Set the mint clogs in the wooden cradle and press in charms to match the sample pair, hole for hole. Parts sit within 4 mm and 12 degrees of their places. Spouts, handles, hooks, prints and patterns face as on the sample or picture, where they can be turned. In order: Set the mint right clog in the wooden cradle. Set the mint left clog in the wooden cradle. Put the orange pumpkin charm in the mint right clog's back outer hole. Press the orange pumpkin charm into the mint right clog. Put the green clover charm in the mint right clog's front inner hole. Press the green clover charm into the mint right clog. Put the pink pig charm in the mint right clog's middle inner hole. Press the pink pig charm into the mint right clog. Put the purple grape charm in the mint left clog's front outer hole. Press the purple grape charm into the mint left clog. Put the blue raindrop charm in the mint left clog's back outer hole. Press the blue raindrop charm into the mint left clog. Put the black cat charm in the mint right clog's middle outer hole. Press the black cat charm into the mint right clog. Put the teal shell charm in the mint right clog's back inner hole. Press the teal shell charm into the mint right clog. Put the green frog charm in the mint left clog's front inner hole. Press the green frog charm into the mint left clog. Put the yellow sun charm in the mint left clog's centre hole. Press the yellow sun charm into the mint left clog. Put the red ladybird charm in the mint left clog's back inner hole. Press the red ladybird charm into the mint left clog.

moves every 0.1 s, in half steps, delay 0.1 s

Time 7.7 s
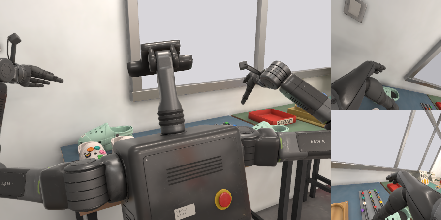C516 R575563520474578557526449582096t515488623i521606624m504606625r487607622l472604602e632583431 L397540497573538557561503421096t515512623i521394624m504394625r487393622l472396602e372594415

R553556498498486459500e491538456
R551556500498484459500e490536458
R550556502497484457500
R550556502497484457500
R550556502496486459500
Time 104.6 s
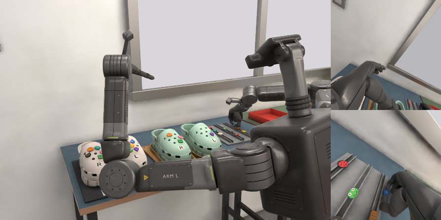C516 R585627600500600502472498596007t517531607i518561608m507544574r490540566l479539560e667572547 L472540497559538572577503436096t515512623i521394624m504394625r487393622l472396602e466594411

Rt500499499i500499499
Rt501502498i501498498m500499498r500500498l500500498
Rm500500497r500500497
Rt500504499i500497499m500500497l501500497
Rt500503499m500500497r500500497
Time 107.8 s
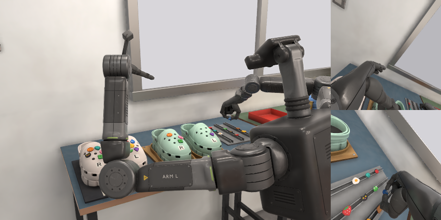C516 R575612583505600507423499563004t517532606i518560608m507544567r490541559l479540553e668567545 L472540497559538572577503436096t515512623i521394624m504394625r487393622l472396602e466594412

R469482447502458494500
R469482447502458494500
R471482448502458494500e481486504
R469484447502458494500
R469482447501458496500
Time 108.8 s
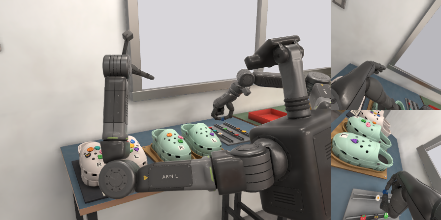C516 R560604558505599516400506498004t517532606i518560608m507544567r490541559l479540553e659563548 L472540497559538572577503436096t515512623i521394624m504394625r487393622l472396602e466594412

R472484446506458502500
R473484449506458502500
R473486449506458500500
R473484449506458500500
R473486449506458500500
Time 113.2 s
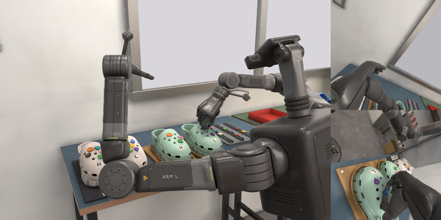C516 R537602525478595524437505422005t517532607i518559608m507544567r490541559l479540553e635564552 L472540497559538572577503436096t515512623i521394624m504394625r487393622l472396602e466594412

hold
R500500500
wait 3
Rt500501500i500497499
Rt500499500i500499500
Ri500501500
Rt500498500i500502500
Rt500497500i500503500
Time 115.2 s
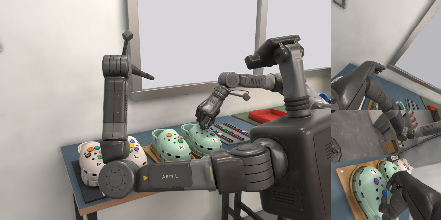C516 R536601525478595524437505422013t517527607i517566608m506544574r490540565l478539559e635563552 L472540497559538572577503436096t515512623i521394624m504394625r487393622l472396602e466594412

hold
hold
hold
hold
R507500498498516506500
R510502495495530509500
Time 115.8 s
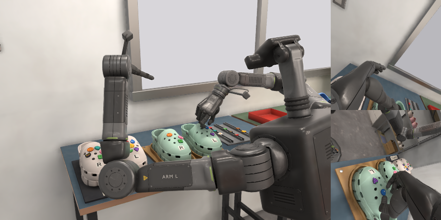C516 R536600525478595524437505422013t517527607i517566608m506544574r490540566l478539560e635562551 L472540497559538572577503436096t515512623i521394624m504394625r487393622l472396602e466594412

R512502496491542512500
R507500498489546513500
R503498499487556516500e531478491
R501498498484568519500
R501498498483574521500e516494498
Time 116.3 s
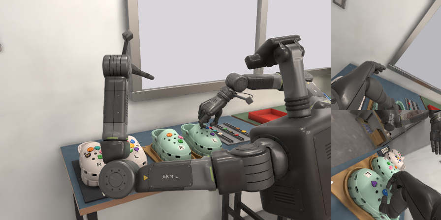C516 R538601525477594524415493447013t517527607i517566608m506544574r490540566l478539560e642560550 L472540497559538572577503436096t515512623i521394624m504394625r487393622l472396602e466594412

R501498498481578521500e495526509 Le501500503
R501498498481580522500
R500496500481584522500
R500498500486570520500
R498502499491540512500
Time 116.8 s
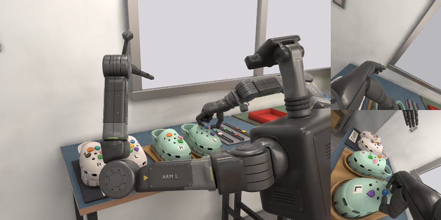C516 R538601525477594525404474509013t517527607i517566608m506544574r490540566l478539560e641562551 L472540497559538572577503436096t515512623i521394624m504394625r487393622l472396602e466594412

R499508502
R499510502
R501506503
hold
hold
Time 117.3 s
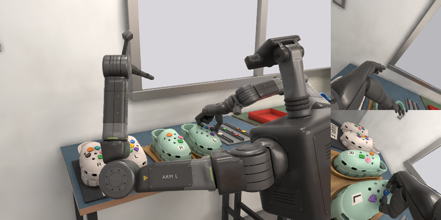C516 R537603525477594525408470527013t517527607i517566608m506544574r490540566l478539560e637562551 L472540497559538572577503436096t515512623i521394624m504394625r487393622l472396602e466594412

Rt500503500i500497500
Rt500505500i501495500
Ri501495500
Rt500503500i501494500
Ri500495500
Rt500497499i500499499
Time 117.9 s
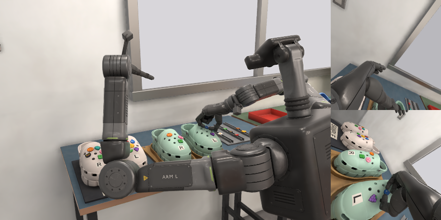C516 R537603525477594526408470527006t517532607i518561608m506544574r490540566l478539560e637562551 L472540497559538572577503436096t515512623i521394624m504394625r487393622l472396602e466594412

Rt500500498i500498498m500500499r500500498l501500499
Rm500500497r500500497l501500497
Rt500502500i500497499r500500497
Rt501502500m500500497r500500497l500500497
Ri501497499m500500497r500500497
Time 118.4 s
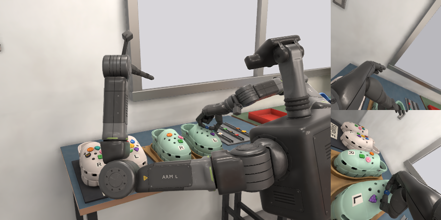C516 R537603525477594525408470527005t517531606i518559607m506544572r490540563l479539557e637562551 L472540497559538572577503436096t515512623i521394624m504394625r487393622l472396602e466594412

Rt500502499m500500497l500501498
Ri501496499m500500497r500501498
Ri500496499l500501498
hold
R503496499
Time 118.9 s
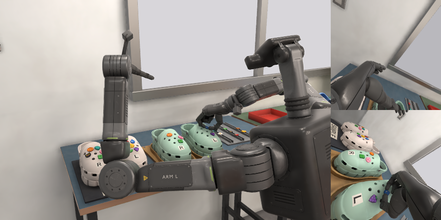C516 R537603525477594526408470527004t518533606i519559608m506544567r490541560l479540554e637562551 L472540497559538572577503436096t515512623i521394624m504394625r487393622l472396602e466594412

R503494499503490499500
R503494499507472494500
R504494500507466492500
hold
R503496499503492499500
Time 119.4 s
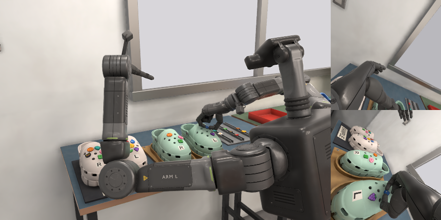C516 R537602525477594525405473514004t518533606i518559608m506544567r490541560l478541553e640563551 L472540497559538572577503436096t515512623i521394624m504394625r487393622l472396602e466594412

hold
hold
R503500499501498498500
R503500499501496498500
R503498497501496498500
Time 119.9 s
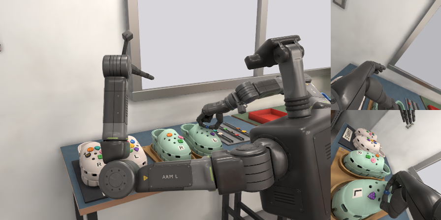C516 R537602525477594526404473510004t518533606i518559608m506544567r490541560l478541553e640563551 L472540497559538572577503436096t515512623i521394624m504394625r487393622l472396602e466594412

R503498497501496498500
hold
hold
hold
Ri500498499
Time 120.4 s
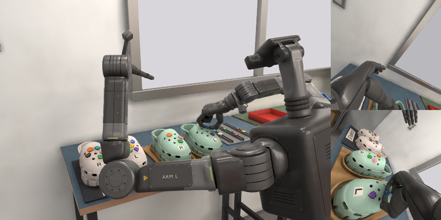C516 R537602525477594525403475507004t518533606i518559608m506544567r490541560l478541553e640562551 L472540497559538572577503436096t515512623i521394624m504394625r487393622l472396602e466594412

Rt501500500i500499500
Rt500499500i500501500
Rt500498500i500502500
Rt500497500i500502500
Rt500497500i500503500
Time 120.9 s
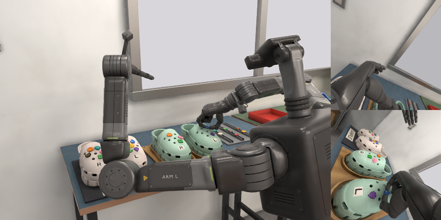C516 R537602525477594525403475507006t518531606i518560608m506544567r490541560l478541553e640562551 L472540497559538572577503436096t515512623i521394624m504394625r487393622l472396602e466594412

Ri499505499m500500503r500500502l500500502
Ri499504499m500500505r500501503l500500503
Rm500500505r500500504l500500503
Rm500500504
R503494499r500500502l500500502
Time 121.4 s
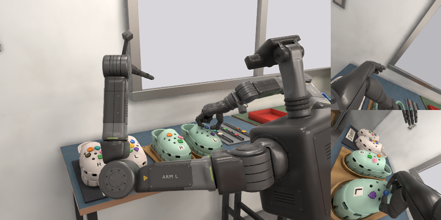C516 R537602525477594525403475507011t518529606i517566608m506543571r490541563l478541556e640563551 L472540497559538572577503436096t515512623i521394624m504394625r487393622l472396602e466594412

R503492497m500500502r500500502
R503488499
R503484503i500499500r500499501l500499501
R502484507
Rl501499501
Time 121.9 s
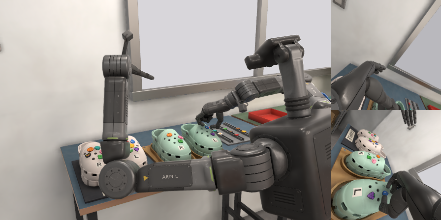C516 R537600525477594525403475507011t518528606i517566608m506543574r490541565l478540558e641562551 L472540497559538572577503436096t515512623i521394624m504394625r487393622l472396602e466594412

hold
hold
R503500499t500503500i501497500
Rt500505500i501495500
R504502501
Ri500495500
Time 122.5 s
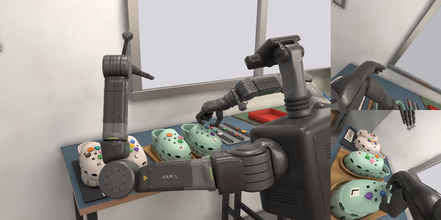C516 R537600526477594525403475507007t518531606i518563608m506543574r490540566l479539559e641562551 L472540497559538572577503436096t515512623i521394624m504394625r487393622l472396602e466594412

R502502501i500495500
Rt499501500i500495500
R500502500t500502500i501495500
Rt500503500i501495500
R502502501t500503500i501495500
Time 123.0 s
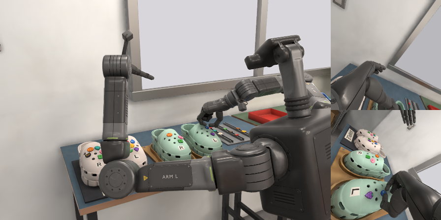C516 R537600526477594525403475507000t517534606i519556608m506543574r490540566l479539559e641562551 L472540497559538572577503436096t515512623i521394624m504394625r487393622l472396602e466594412

R502502501t500503500
R502506501t500503500
R499508502t500504500
R499516504t500504500
R498526506t500504500
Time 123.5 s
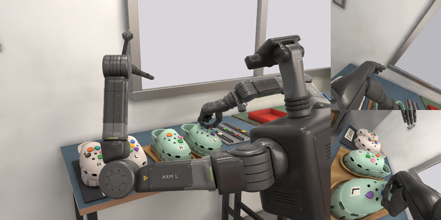C516 R537601526477594526404475507000t517539607i520551608m506543574r490540566l479539559e641563551 L472540497559538572577503436096t515512623i521394624m504394625r487393622l472396602e466594412

R496534509500500500500t501507495i501492495m500500499r500500499l500500499
R494540510t503515490i503484490m500500497r500500497l500500498
Rt504521485i504479485l500500497
R499534508t504521487i503480487m500500497r500500497
R502518505m500500497r500500497l501501498e498498499
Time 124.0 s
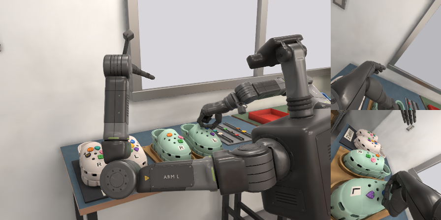C516 R536602526475593526404472506000t517540603i520550605m506543572r490540563l479539557e641565552 L473540496559538572577503436096t515512623i521394624m504394625r487393622l472396602e466594412

R506502502m500500497l501501498e501486496
R506500500m500500497r500500497l501501498
Rm500500497l500500498
Rt504522485i504481485m500500497r499501497l500500498
R504502501t505522484m500500497l500500498
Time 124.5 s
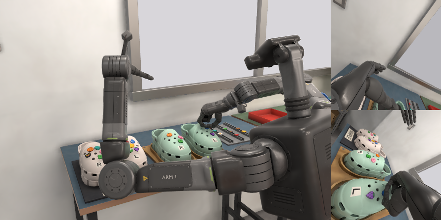C516 R536602526477594525404474506000t517541605i520550607m506543567r491540559l479540554e641563551 L471540497559538572577503436096t515512623i521394624m504394625r487393622l472396602e466594412

Ri505480484m500500497l500501498
R504494500t504519486i503483486m500500499l500500499
R510478497501498498500t503507496i501497495m500501503r500500503l500500502
R518470503500492496500t501491500i498513500m500500505r500499504l500499504
R531474519498482493500t500484501i498520501m500500506r500499507l501498507
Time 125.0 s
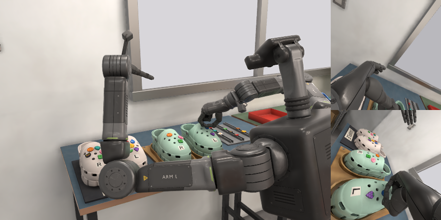C516 R537601526477594525403475506000t517541605i520550607m506544565r490541558l478541552e641562551 L472540497559538572577503436096t515512623i521394624m504394625r487393622l472396602e466594412

R544490541495472490500t500486501i498517502m500500506
R553508561494464487500t500490502i499508501m500500506r500501503
R557522574492460486500t500496500i499502500r500500502
R558530578492458486500t500498500r500500501
R557534580494458487500
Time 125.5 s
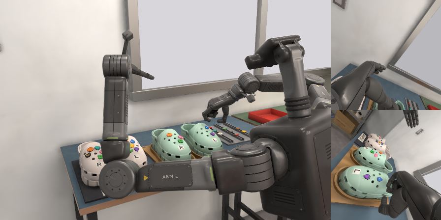C516 R547600536481597517403483485017t517525606i517569608m506543574r490540565l479539559e655566550 L472540497559538572577503436096t515512623i521394624m504394625r487393622l472396602e466594412

R558536578494458487500
R558538578494458487500e513530501
R557538580495458485500
R555540579495458485500
R553542579495458485500
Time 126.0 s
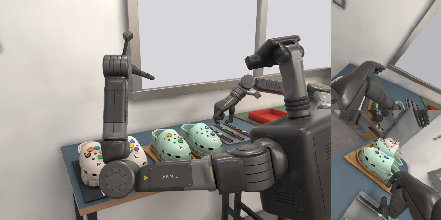C516 R561609555487599506412491454017t517524606i517570607m506544575r490540566l479539559e661575549 L472540497559538572577503436096t515512623i521394624m504394625r487393622l472396602e466594412

R550540571494462487500
R543536560496466488500
R532532545497472490500
R521526528499478491500e467500507
R512518513498486493500
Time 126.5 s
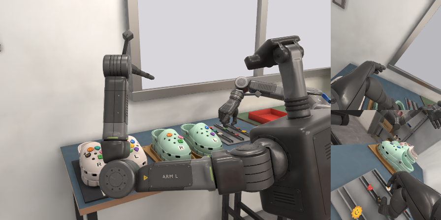C516 R572618571496600499428497430017t517524606i517570607m506544575r490540566l479539559e654580552 L472540497559538572577503436096t515512623i521394624m504394625r487393622l472396602e466594412

R505506504
hold
hold
hold
hold
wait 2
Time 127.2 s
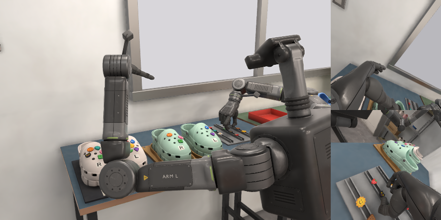C516 R573621573500600498433498426017t517524606i517570607m506544575r490540566l479539559e651580552 L472540497559538572577503436096t515512623i521394624m504394625r487393622l472396602e466594412

R499498497
hold
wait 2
R503508497501502503500
R504518495
R505524498
